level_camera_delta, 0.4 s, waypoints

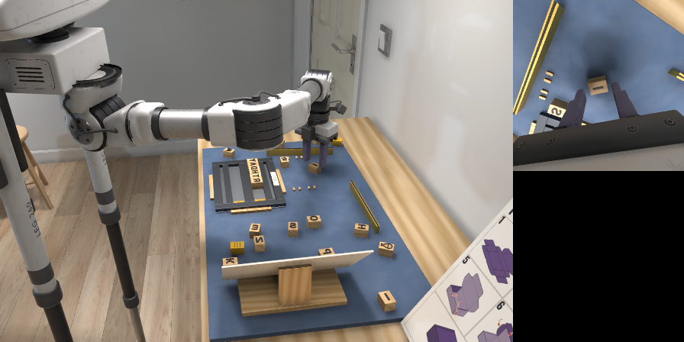R 146 625 1131, 0 100 1, 73 1 -69, 43. Base. Camera 677, -1 50 86, 100 3 0

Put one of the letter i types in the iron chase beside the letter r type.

R500514500 B500500500
